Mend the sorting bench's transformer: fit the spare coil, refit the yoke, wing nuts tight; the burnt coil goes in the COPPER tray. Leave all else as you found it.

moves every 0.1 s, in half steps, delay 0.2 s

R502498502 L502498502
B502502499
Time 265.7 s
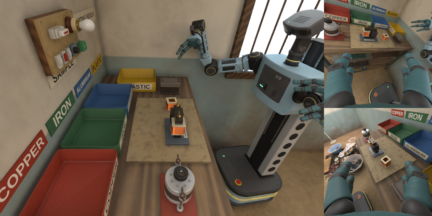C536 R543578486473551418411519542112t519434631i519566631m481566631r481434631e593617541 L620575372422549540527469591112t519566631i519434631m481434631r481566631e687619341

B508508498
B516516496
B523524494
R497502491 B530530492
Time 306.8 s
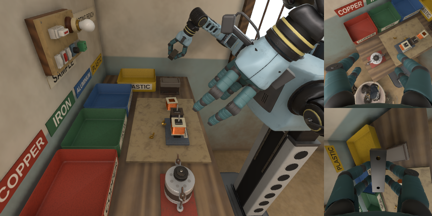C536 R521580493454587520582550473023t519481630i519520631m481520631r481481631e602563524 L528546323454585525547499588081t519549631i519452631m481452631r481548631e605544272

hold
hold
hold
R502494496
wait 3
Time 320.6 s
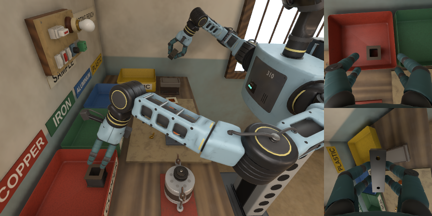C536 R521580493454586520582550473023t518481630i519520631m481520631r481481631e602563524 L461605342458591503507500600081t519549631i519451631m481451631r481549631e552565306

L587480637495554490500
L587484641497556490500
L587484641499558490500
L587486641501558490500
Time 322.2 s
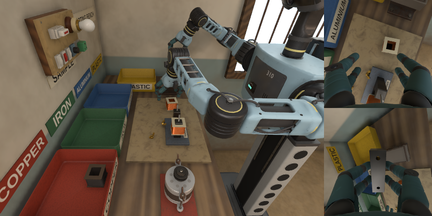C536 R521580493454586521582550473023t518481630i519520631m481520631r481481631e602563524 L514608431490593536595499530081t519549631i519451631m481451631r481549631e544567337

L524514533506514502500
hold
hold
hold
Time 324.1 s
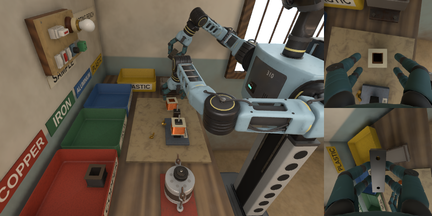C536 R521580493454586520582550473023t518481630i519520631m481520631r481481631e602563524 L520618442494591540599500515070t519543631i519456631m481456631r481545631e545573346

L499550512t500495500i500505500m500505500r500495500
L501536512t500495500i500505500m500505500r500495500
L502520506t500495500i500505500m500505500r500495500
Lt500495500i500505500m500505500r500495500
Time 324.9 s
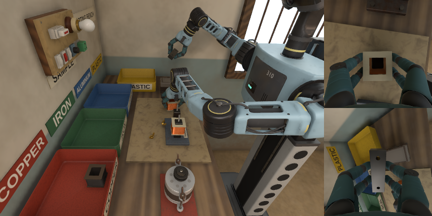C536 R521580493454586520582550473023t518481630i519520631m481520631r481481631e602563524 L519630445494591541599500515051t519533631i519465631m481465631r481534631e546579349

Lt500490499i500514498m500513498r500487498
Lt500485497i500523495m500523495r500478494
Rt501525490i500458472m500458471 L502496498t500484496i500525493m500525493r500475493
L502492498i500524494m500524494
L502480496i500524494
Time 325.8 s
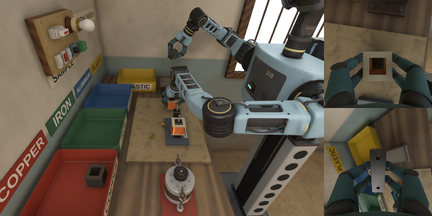C536 R521580494454586520582550473023t519481630i519520631m481520631r481481631e602563524 L519627444494591540599500515048t519531631i519467631m481467631r481532631e546578349

L507376440500506500500
L510372426500508500500
L510376416500508500500
L511396402500510500500
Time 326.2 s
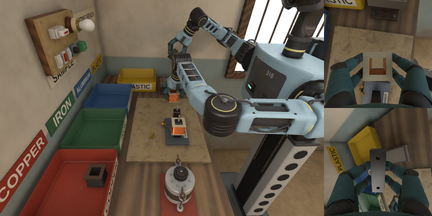C536 R521580494454586520582550473023t519481630i519520631m481520631r481481631e602563524 L520611437495591541599500513048t519531631i519467631m481467631r481532631e544571343

L512422388500512500500
L512456380500514498500
L512486384500512498500
L511512404500510498500
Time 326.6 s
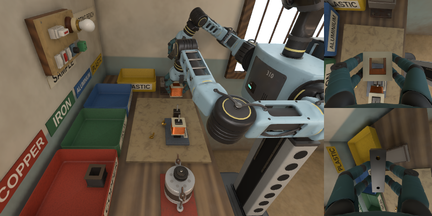C536 R521580494454586520582550473023t519481630i519520631m481520631r481481631e602563524 L521595422496591541600500508048t519531631i519467631m481467631r481532631e544565330

L509530434
L508544462498504500500
L505548482
L502544492
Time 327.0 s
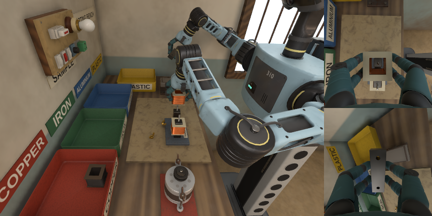C536 R521580493454586520582550473023t519481630i519520631m481520631r481481631e602563524 L522597407499591542600500503048t519531631i519467631m481467631r481532631e547567315

L502532496
L504520496
hold
hold
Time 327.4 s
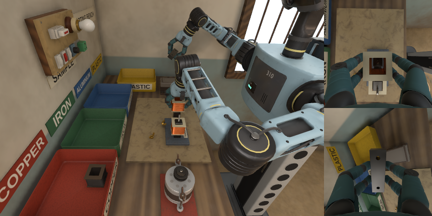C536 R521580494454586520582550473023t519481630i519520631m481520631r481481631e602563524 L523604406499591541600500502048t519531631i519467631m481467631r481532631e548571313

hold
L502496498
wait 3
L502498498502502500500
L502502500502504500500
L502506500
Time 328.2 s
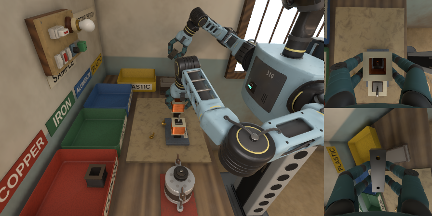C536 R521580493454586520582550473023t519481630i519520631m481520631r481481631e602563524 L523605406499591541600500502048t519531631i519467631m481467631r481532631e549572313

L502508500
L504510498
L504512498
L504512496
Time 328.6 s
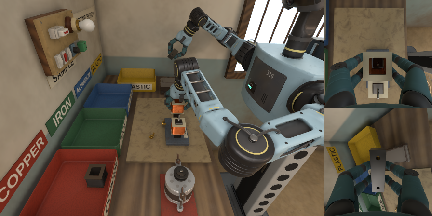C536 R521580493454586520582550473023t519481630i519520631m481520631r481481631e602563524 L522606407500591541600500500048t519531631i519467631m481467631r481532631e549572313

L504512496
L502512496
L502512498
L502512498
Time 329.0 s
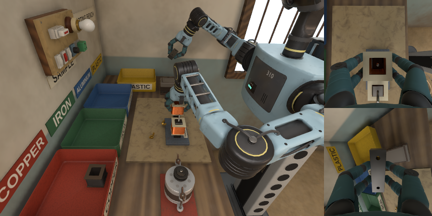C536 R521580493454586520582550473023t519481630i519520631m481520631r481481631e602563524 L523609406500591541600500500048t519531631i519467631m481467631r481532631e549574313

L504512498
L504512496
L504512496
L502510496
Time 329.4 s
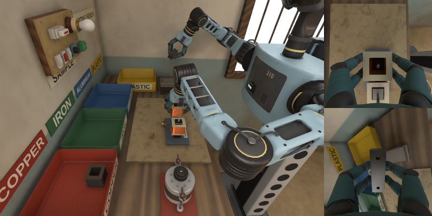C536 R521580493454586520582550473023t519481630i519520631m481520631r481481631e602563524 L523612407500591541600500500048t519531631i519467631m481467631r481532631e549575313

L502510498
L502510498
L502512498
L504512496
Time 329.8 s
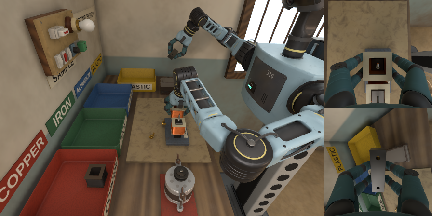C536 R521580493454586520582550473023t519481630i519520631m481520631r481481631e602563524 L523614407500591541600500500048t519531631i519467631m481467631r481532631e549576313

Rt499525489 L502512496
L504512496
L502512498
L504512498
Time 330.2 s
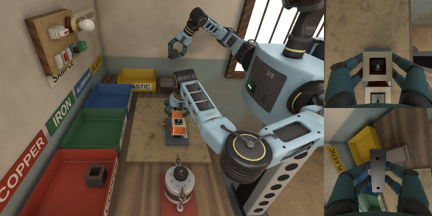C536 R521580493454586520582550473023t518481630i519520631m481520631r481481631e602563524 L523616407500591541600500500048t519531631i519467631m481467631r481532631e550577313

L502512498
L502510496
L502510496
hold
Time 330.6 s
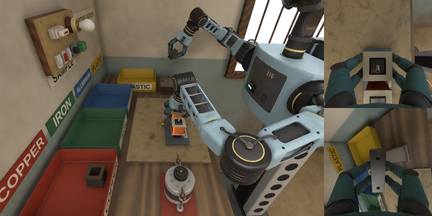C536 R521580493454586520582550473023t518481630i519520631m481520631r481481631e602563524 L523619407500591541600500500048t519531631i519467631m481467631r481532631e550578313

hold
hold
L502496498
hold
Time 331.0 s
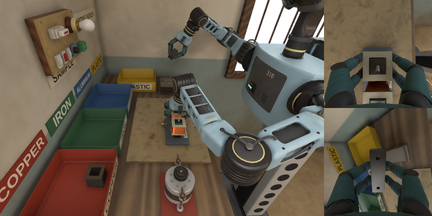C536 R521580494454586520582550473023t518481630i519520631m481520631r481481631e602563524 L523620407500591541600500500048t519531631i519467631m481467631r481532631e550579312

hold
hold
hold
hold
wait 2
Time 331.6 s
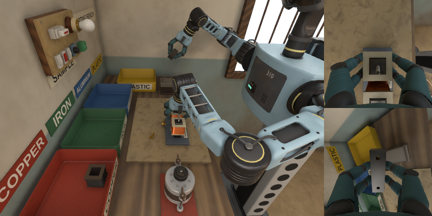C536 R521580493454586520582550473023t518481630i519520631m481520631r481481631e602563524 L523620407500591541600500500048t519531631i519467631m481467631r481532631e550579313

L502502496t500489498i500518496m500519496r500482496
Lt500496499i500506499m500506499r500494499
L502500496t500501500i500499500m500499500r500501500
L502492496t500503500i500497500m500497500r500503500
L502474496t500505500i500495500m500495500r500505500
R504496494 L502450496t500517500i500484500m500484500r500517500
R505498482500500498500 L503418490t500515500i500487500m500487500r500515500
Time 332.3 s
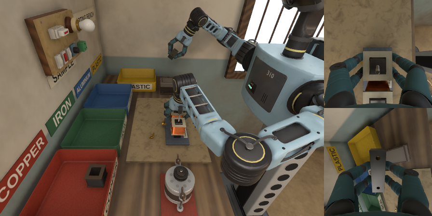C536 R521580493454586520582550473023t518481630i519520631m481520631r481481631e602563524 L523620406500591541600500500053t519534631i519464631m481465631r481534631e550579312

R506500462498498494500 L505396482500498500500t500510500i500491500m500491500r500510500
R504506428499494488500 L504388460498492500500t500502500i500498500
R501510396497490484500 L505396434498482500500
R501512370497486480500 L507416402498468502500
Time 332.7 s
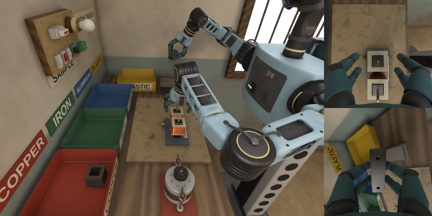C536 R521580490456587520583548473023t518481630i519520631m481520631r481481631e601563524 L523607405500591541600500501080t519548631i519452631m481452631r481548631e549574312

R504514354497486478500 L509436374498456502500
R506516346495484476500e378458450 L512454354498450502500
R506518344495484476500e379458438 L512464346498446502500
R504518346493484476500e382464426 L514468343500444504500
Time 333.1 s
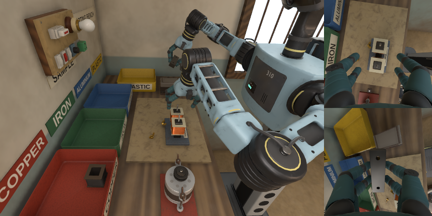C536 R521583470465592516590538479023t518481630i519520631m481520631r481481631e586557520 L523593389491591540598501519080t519548631i519452631m481452631r481548631e554567302

R504518346493484476500e386468414 L514468343502442504500
R504518346493484476500e393472404 L512468342504442504500
R504518344493484478500 L512470340506442504500
R504518346491484478500 L512470340508442506500
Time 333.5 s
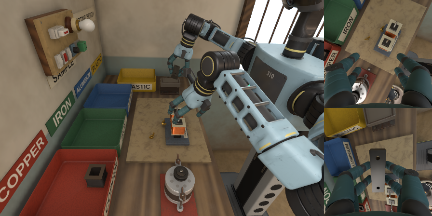C536 R522587445477597511596525486023t518481630i519520631m481520631r481481631e566551509 L524588364477591536587503548080t519548631i519452631m481452631r481548631e569565284

R504518346491484478500 L512470342510442507500
R504518350489482477500 L514472351510446507500
R504522356491484480500e442504383 L511472364512452507500
R502526378491486484500e457508400 L510478394510462507500
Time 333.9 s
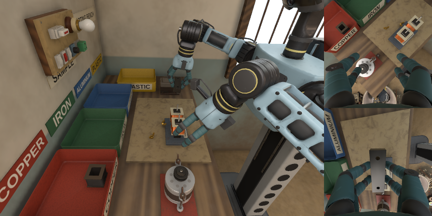C536 R522590420489599506599511494023t518480630i519520631m481520631r481481631e551549491 L525583338463588531567502574080t519548631i519452631m481452631r481548631e592563272

R503532404493490488500e470512420 L506484426508474504500
R503536442494492492500e482518453 L504492460504484502500
R502538470t501526488m500458472e489522475 L503496484
R500530492e496516496
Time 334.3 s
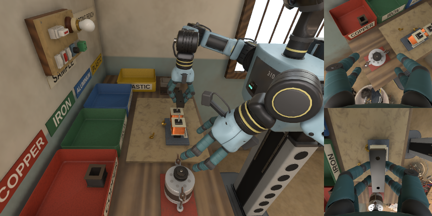C536 R523595400499600502600501501023t518480630i519520631m481520631r481481631e542550474 L526579321455585527551499586080t519548631i519452631m481452631r481548631e611561269

R500522500e498512500
Re500504502
hold
hold
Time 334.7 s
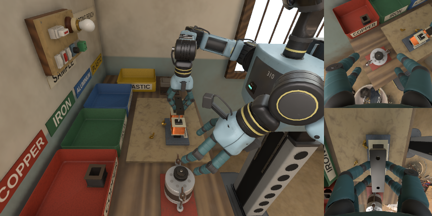C536 R522601397500600500600500503023t519481630i519520631m481520631r481481631e541553471 L526579319454585526549499587080t519548631i519452631m481452631r481548631e613561269

hold
R502496502
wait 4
R502496504 L504498506
hold
hold
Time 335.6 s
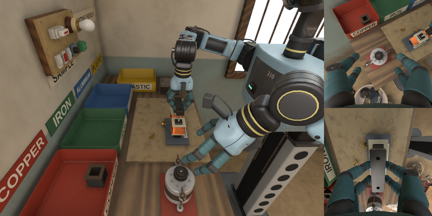C536 R522601397500600500600500503023t519481630i519520631m481520631r481481631e541553471 L526579319454585526549499587080t519548631i519452631m481452631r481548631e613561269

L502498504
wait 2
R504498504
R504502504500502500500
R506504506
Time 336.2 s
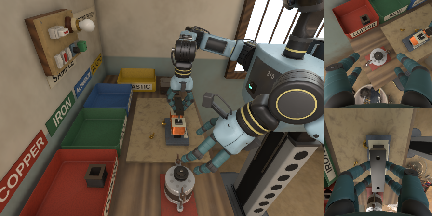C536 R522601397500600500600500503023t519481630i519520631m481520631r481481631e541553471 L526579320454585526549499587080t519548631i519452631m481452631r481548631e612561269

R504508504
R504510504
R502512502
R504512502
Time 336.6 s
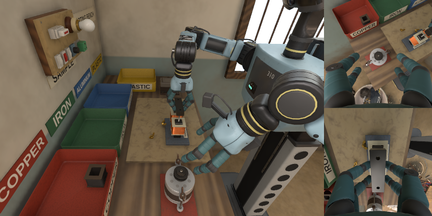C536 R523602398500600500600500502023t519481630i519520631m481520631r481481631e541553472 L526579320454585526549499587080t519548631i519452631m481452631r481548631e612561269

R504512502
R504512502
R502510502
R502510502
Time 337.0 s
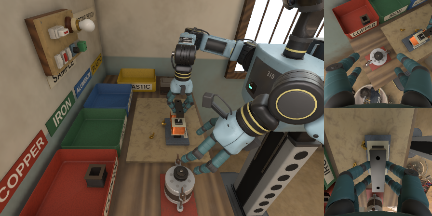C536 R523605398500600500600500502023t519481630i519520631m481520631r481481631e541555472 L526579320454585526549499587080t519548631i519452631m481452631r481548631e612561269

R502510502
R502512502
R502512502
R502512502
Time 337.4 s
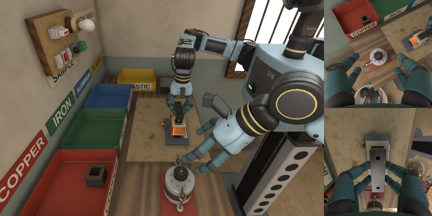C536 R523607398500600501600500502023t519481630i519520631m481520631r481481631e541556472 L526579320454585526549499587080t519548631i519452631m481452631r481548631e612561269

R504510502
R504510502
R502510502
R502510502
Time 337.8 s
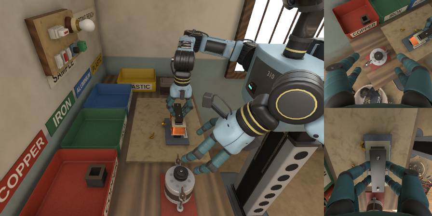C536 R523610398500600500600500502023t519481630i519520631m481520631r481481631e541557472 L526579320454585526549499587080t519548631i519452631m481452631r481548631e612561269

R502506502
hold
hold
R502502502t499519492i501468483m501468483r501531484
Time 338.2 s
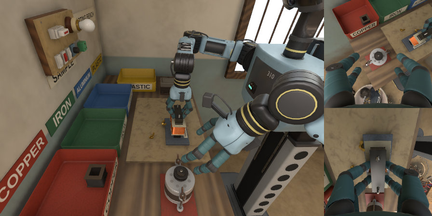C536 R523612398500600500600500502023t519481630i519520631m481520631r481481631e540558472 L526579320454585526549499587080t519548631i519452631m481452631r481548631e612561269

R502502502498502500500t500506498i500490497m500490497r500510497
R502498502t500499500i500501500m500501500r500499500
R502492502500500500500t500497500i500503500m500503500r500497500
R502478502t500496500i500504500m500504500r500496500
R502460502
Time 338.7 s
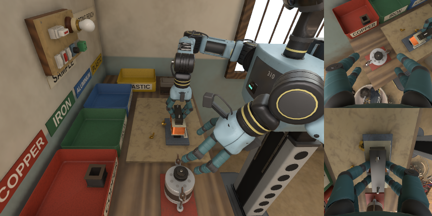C536 R523612398500600500600500501026t519479631i519521631m481521631r481479631e541558472 L526579320454585526549499587080t519548631i519452631m481452631r481548631e612561269

R498442502500502500500r500497500e502472494
R492436500500504500500t500498500i500502500m500502500e503468490
R468448490500514500500e499474478
R443468479498524500500r500499500e494484460
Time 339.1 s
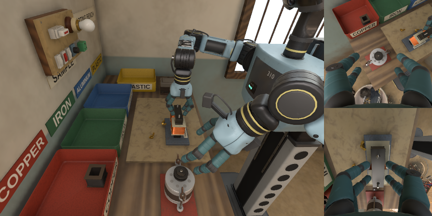C536 R522607398500600500600500501033t519475631i519525631m481525631r481475631e541556472 L526579320454585526549499587080t519548631i519452631m481452631r481548631e612561269

R412496465498540500500i500501500m500501500
R392520458498550502500
R394552460500556502500
R408576465500556502500
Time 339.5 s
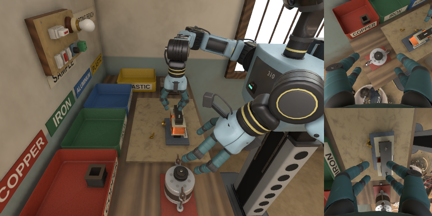C536 R515600395501600500599499490036t519474631i519526631m481526631r481474631e540552466 L526579320454585526549499587080t519548631i519452631m481452631r481548631e612561269

R435600477500552502500
R459610486500548504500e496550460
R476596493500536504500e499542476
R488572497498526504500e499532488
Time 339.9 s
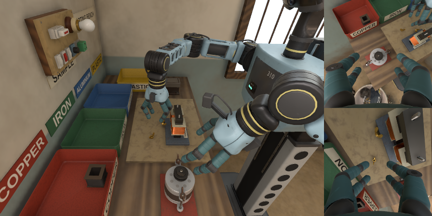C536 R499611388502600500592499460037t519474631i519526631m481526631r481474631e538558454 L526579320454585526549499587080t519548631i519452631m481452631r481548631e612561269

R496542500498514502500e500520494
hold
R502506502
hold
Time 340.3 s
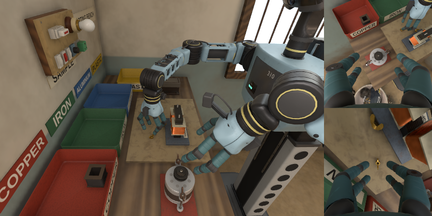C536 R495624387500600500584500445037t519474631i519526631m481526631r481474631e538564451 L526579320454585526549499587080t519548631i519452631m481452631r481548631e612561269

hold
R502500502
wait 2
R502504502t500504500i500495500m500495500r500505500
R502510502
R502518502t500504500m500495500r500505500
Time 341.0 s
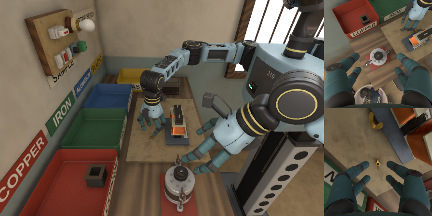C536 R495625387500600499583500444037t519474631i519526631m481526631r481474631e538564451 L526579320454585526549499587080t519548631i519452631m481452631r481548631e613561269

R502526502t500504500i500495500m500495500r500505500
R502528502t500504500i500495500m500495500r500505500
R502528502t500504500i500495500m500495500r500505500
R502524502t500504500i500495500m500495500r500505500
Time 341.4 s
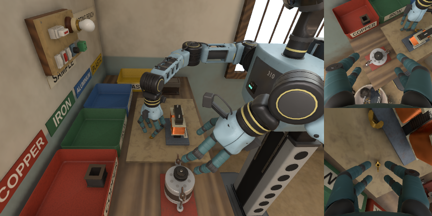C536 R495628387500600499583499444027t519479631i519521631m481521631r481479631e538566451 L526579320454585526549499587080t519548631i519452631m481452631r481548631e613561269

R502522502t500504500i500495500m500495500r500505500
R502516502t500504500i500495500m500495500r500505500
R502512502t500504500i500495500m500495500r500505500
R502506502502500502500t500504500i500495500m500495500r500505500
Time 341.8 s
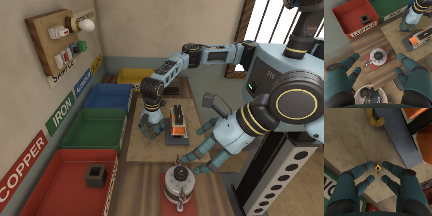C536 R495632387500600499583499444016t519484631i519515631m481515631r481485631e538568450 L526579320454585526549499587080t519548631i519452631m481452631r481548631e612561269

Rt500504500i500495500m500495500r500505500
Rt500504500i500495500m500495500r500505500
Rt500504500i500495500m500495500r500505500
Rt500504501i500496500m500501500r500500499
